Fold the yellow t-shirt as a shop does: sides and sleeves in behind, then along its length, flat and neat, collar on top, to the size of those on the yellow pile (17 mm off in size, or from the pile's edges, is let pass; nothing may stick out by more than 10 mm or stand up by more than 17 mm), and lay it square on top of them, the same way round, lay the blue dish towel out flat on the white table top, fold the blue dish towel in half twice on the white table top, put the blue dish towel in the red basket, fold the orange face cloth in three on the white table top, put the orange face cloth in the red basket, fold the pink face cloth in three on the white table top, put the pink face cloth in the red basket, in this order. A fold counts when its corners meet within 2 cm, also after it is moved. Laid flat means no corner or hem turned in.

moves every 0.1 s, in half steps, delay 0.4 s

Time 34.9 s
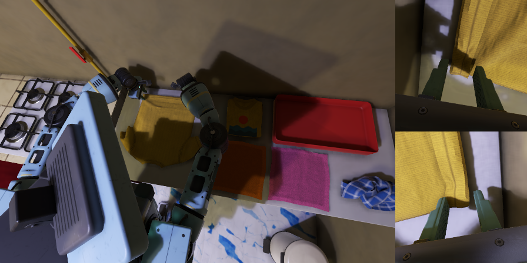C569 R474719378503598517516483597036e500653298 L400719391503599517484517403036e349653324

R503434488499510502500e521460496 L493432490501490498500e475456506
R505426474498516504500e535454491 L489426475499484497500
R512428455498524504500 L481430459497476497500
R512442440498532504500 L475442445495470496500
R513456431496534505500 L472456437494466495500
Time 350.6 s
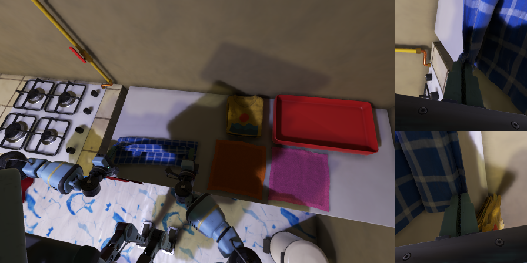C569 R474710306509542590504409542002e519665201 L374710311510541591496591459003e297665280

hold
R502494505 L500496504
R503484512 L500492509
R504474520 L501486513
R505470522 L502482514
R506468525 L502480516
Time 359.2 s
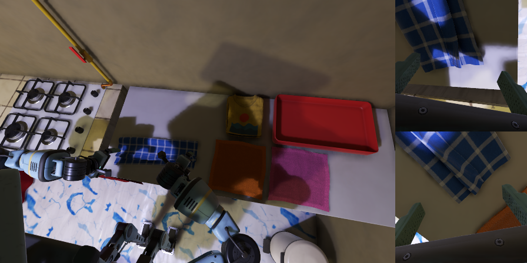C569 R466707288506594533560470574110e516658215 L376707294507594533440530426110e296654282

R488506526490534508500 L517506521490534508500
R488508526490534508500 L518508519490534507500
R487510525490534507500 L520510520490534507500
R487514525489534506500 L520512520490534507500
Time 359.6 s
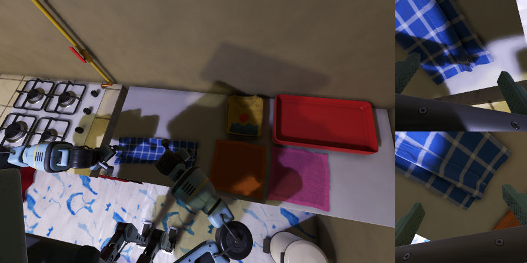C569 R463707293505597524576481562110e511659223 L379707298505597524424519438110e300652283

R488514526489534506500 L518514519490534507500
R488516526491534505500 L518516519489536506500
R487520525491534505500 L518520519489536504500
R487530523489534504500 L517530516491534505500
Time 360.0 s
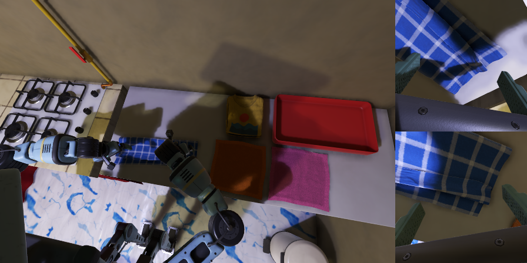C569 R461709298503599515590491541110e506661230 L383709302504599515410510458110e306652284

R489538519491532505500 L513538515491530505500
R492538512495522502500e481510513 L508538510495522502500e522512499
R497530507497514501500 L504530506497514501500
R498516504 L501516503
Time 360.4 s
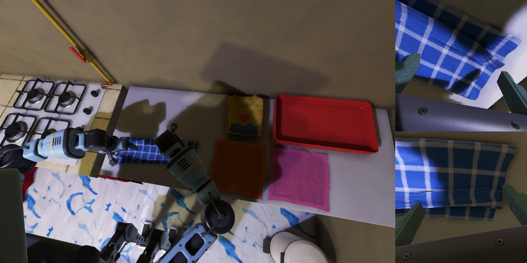C569 R458712303502600507598497517110e499664237 L387712306502600506402503483110e313653284

L500506500500502500500
R500500500500500500500
hold
hold
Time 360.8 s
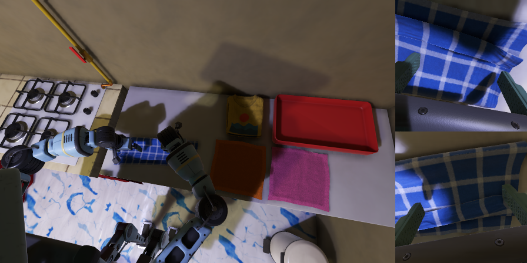C569 R456720307500600500600500496110e495666241 L390720309500600500400500503110e318656284

L500500500
R500500500
hold
R500502500 L500502500
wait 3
R500502500 L500502500
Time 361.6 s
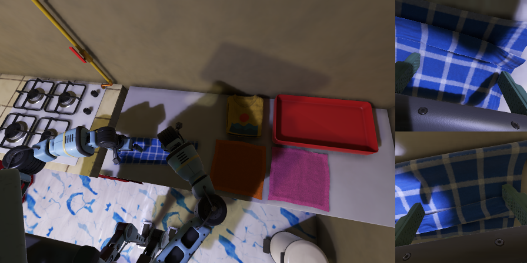C569 R456721307500600500600500496110e495667241 L390721309500600500400500504110e318656284

hold
hold
hold
R499504497 L501504498
R500508496 L502506496498500499500
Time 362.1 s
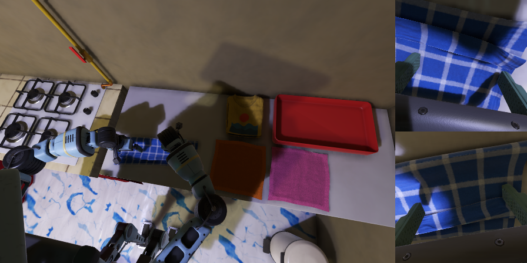C569 R456722307500600500600500496110e495667241 L390722309500600500400500504110e318657284

R500510491 L500506491
R499508487 L499504488
R498504484 L498502484
R499500482 L500500480
R500500480 L500500480
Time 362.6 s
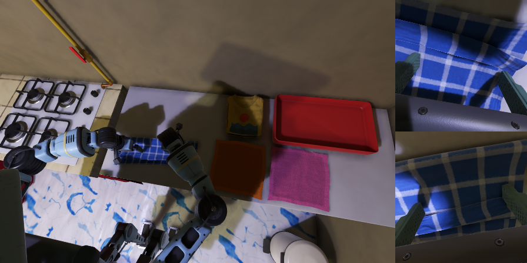C569 R456723307500600500600500496110e495667240 L390722309500600500400500504110e318657284

R500500480 L500502480
R500500480 L498502479
R500500480 L498500479
R500500480 L499500482
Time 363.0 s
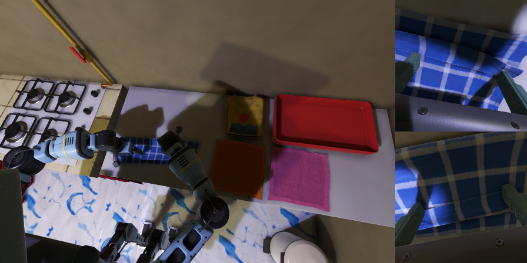C569 R456723304500600500600500496110e497668238 L390723306500600500400500504110e317658283

R499500482 L499500482
R499500487 L500500485
R498500490 L500500491
R498500495 L500500496
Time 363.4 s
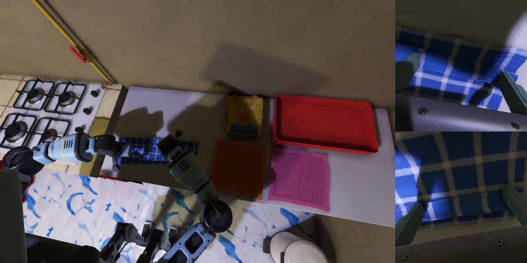C569 R456723299500600500600500496110e499669236 L390723301500600500400500504110e315658283

R501500498
hold
hold
L500492504
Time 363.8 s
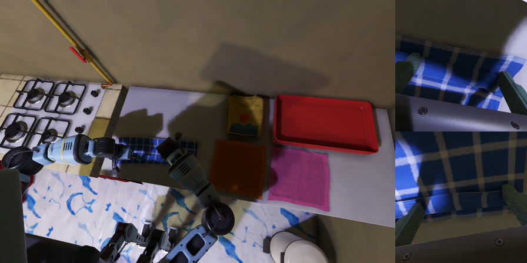C569 R456723296500600500600500496110e500669234 L390723298500600500400500504110e315659283

L501484513
L501486527
L501494538
L501500542
L502506540
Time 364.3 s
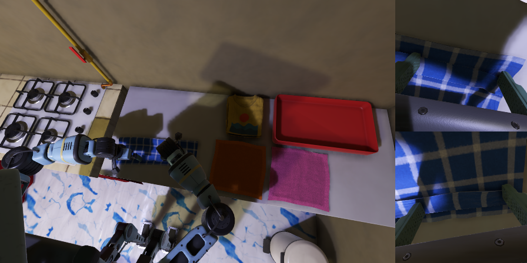C569 R456723296500600500600500496110e501669234 L389722298500600500400500504110e315658283

L501514527
L501516512
L501510503
hold
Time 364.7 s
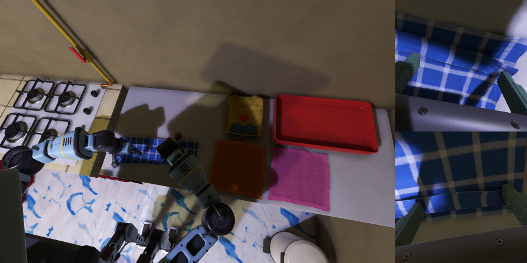C569 R456723296500600500600500496110e501669234 L390721306500600499400500504110e316657284

hold
hold
L499502502
hold
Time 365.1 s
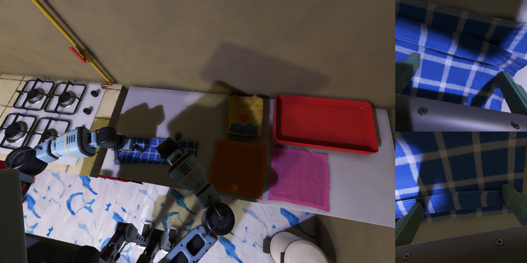C569 R456723296500600500600500496110e501669234 L390723309500600499400500504110e318659283

L500504500
hold
L500502500
L500502500
hold
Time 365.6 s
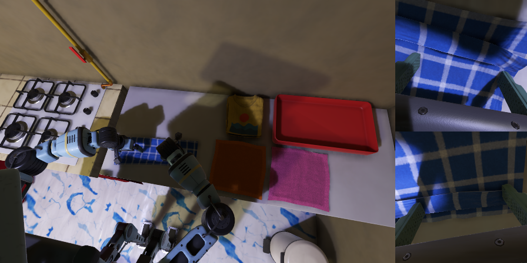C569 R456723296500600500600500496110e501669234 L390723309500600500400500504110e318659283

L500502500
L500504500
hold
L500502500
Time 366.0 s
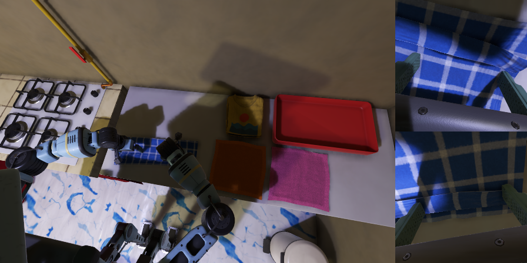C569 R456723296500600500600500496110e501669234 L390724309500600500400500504110e318659283

L500502500
L500504500
hold
L500500500
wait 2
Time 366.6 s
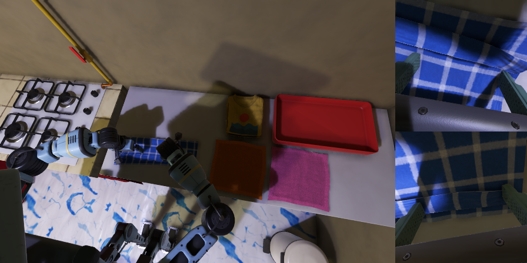C569 R456723296500600500600500496110e501669234 L390725309500600500400500504110e318659283

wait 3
R500502500 L500498496
L500496491
R499502497 L499496487
R500500496 L499498482
R501500494 L499500478
L500500476
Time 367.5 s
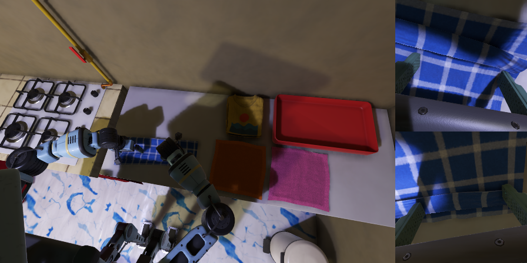C569 R456724296500600500600500496110e501669234 L390724309500600500400500504110e318659283

R500500496 L500500476
R500500496 L499500478500500500500
R500500496 L498502479
R500500496 L499502478
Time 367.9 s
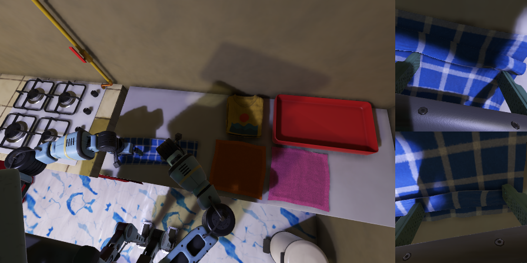C569 R456724295500600500600500496110e501669233 L390724305500600500400500504110e317659283

R501500494 L499500478
R500500491 L499500478
R499502487 L499500478
R499502482 L499500478
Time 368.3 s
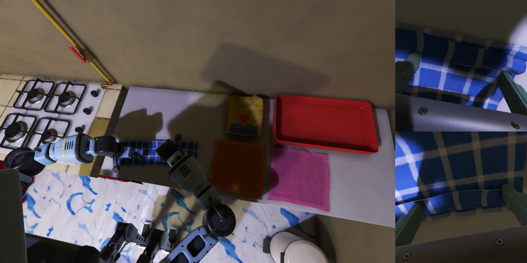C569 R455724294500600500600500496110e501669233 L389724300500600500400500504110e315660283

R500500480 L499500478
R499500478 L499500478
R499500478 L499500478
R500500480 L499500478
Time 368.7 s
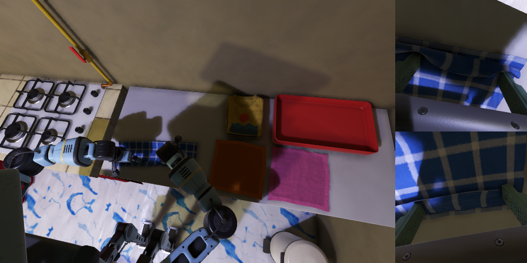C569 R455724292500600500600500496110e502669231 L389724296500600500400500504110e314661283

R500500485 L499500482
R500500489 L500500489
L500500496
R499502497
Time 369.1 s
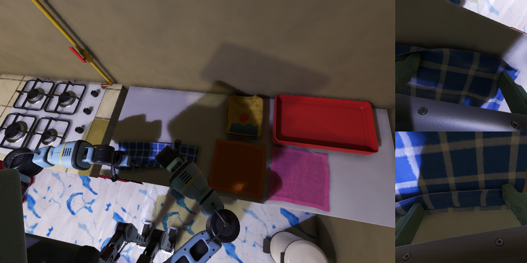C569 R455724287500600500600500496110e504669229 L389724290500600500400500504110e313661283

hold
R500500500
hold
R500498500500500500494 L500498500500500500494
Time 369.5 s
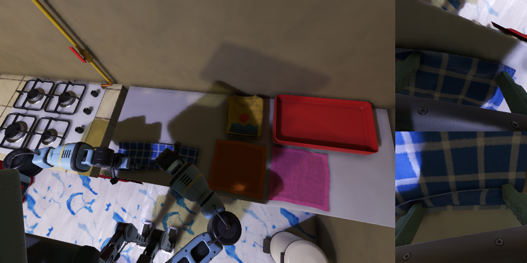C569 R455724285500600500600500496110e505669227 L389724288500600500400500504110e313661283

R497486501 L499488502
R493472501500496500494 L498476505500500500494e500480504
R475466506500488500500 L489470519
R456468511500480500494 L479472532500500500494
R443474514500474500500 L473476540
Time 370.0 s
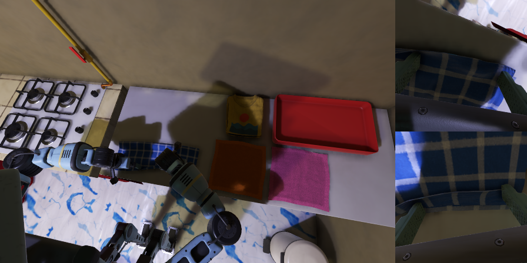C569 R455724285500600500600500496109e505669227 L389724288500600500400500504110e313661283

R439480514500472500494 L470484541500500500494
R438488511500472500500e464496541 L473492540
R437494509500470500494e463496538 L476498539500500500494
R438500507500470500500e461500537 L479502537
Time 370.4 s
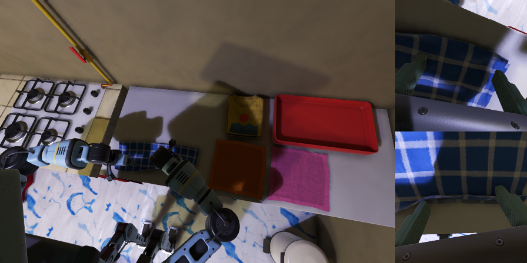C569 R450717286500600500600500504092e503668231 L387718292500600500400500504093e310657283

R436504506500472500494 L480506535500500500494
R436506506500472500500 L481510533
R438506505500472500494 L482510531500500500494
R450506504500478500500 L484508526
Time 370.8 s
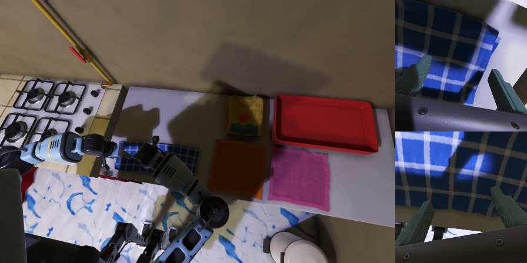C569 R437714289500600500597500525080e495667240 L381716301500600500400500504081e306655283

R466504502500486500494 L490506517500500500494
R484502502499492502500 L496502509
R496500500501498503494 L499502502502500501494
R500500500502500501500 L502500501
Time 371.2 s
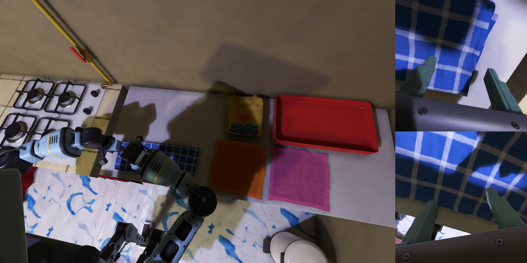C569 R423715290501600500589500545068e486668247 L377718308500600500400500504069e304656283

R500500500500500500494 L500500500500500500494
R500500500 L500500500
R500500500500500500494 L500500500500500500494
hold
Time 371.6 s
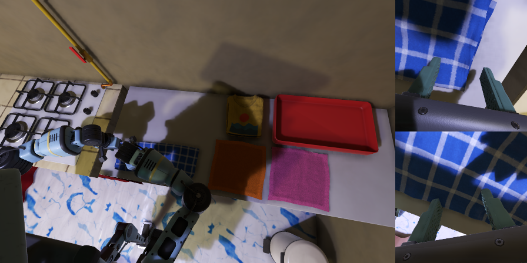C569 R419716291500600500586500551056e483669249 L375719310500600500400500504057e304656283

R500500500500500500494 L500500500500500500494
hold
R500500500500500500494 L500500500500500500495
hold
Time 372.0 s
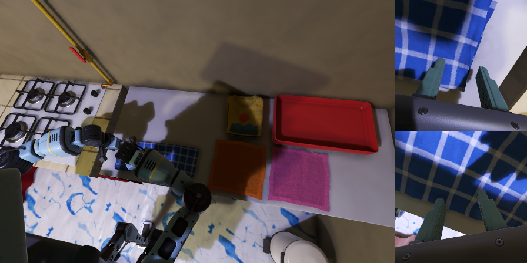C569 R418716291500600500586500552044e483669249 L375719310500600500400500504045e304657283

R500500500500500500494
hold
R500500500500500500494
hold
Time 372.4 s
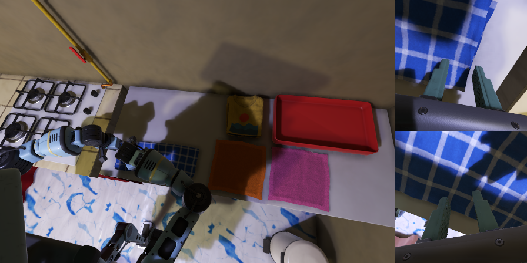C569 R418716291500600500586500552032e483669249 L375719310500600500400500504034e304657283

R500500500500500500494
hold
R500500500500500500495
hold
